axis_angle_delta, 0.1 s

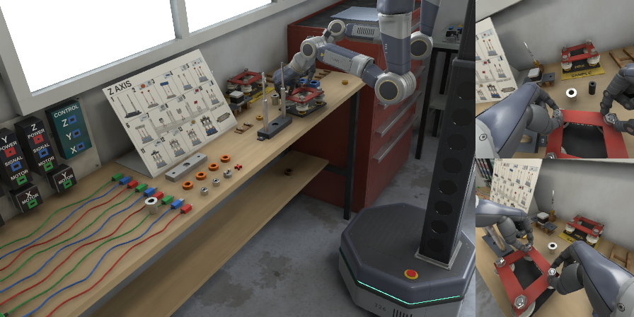R 461 51 79, -20 49 -85, 93 36 -1, 4, tips 13 33 124, 16 59 126, 6 44 68, -9 40 60, -21 39 54. L 472 158 79, 11 -29 -95, -93 -36 0, 4, tips 16 -33 125, 15 -60 126, 7 -44 69, -10 -40 61, -21 -39 55. Base. Camera -337 1414 698, 56 -65 -51, -79 -61 -8

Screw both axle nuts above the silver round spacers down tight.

right position: -0.1 0.0 -0.1; rotation: 0.04 -0.01 -1.00 11.5; gripper: 0.0; thumb: 0.3 1.0 -0.3; index: 0.2 -1.4 -0.4; middle: 0.0 0.0 -0.3; ring: 0.0 0.1 -0.3; little: 0.0 0.1 -0.2
left position: 0.0 0.0 -0.1; rotation: -0.02 -0.04 -1.00 11.0; gripper: 0.0; thumb: 0.0 -1.2 -0.4; index: 0.2 1.3 -0.4; middle: 0.0 0.0 -0.2; ring: 0.0 0.0 -0.2; little: 0.0 0.0 -0.1
base: 0.0 0.0 0.0
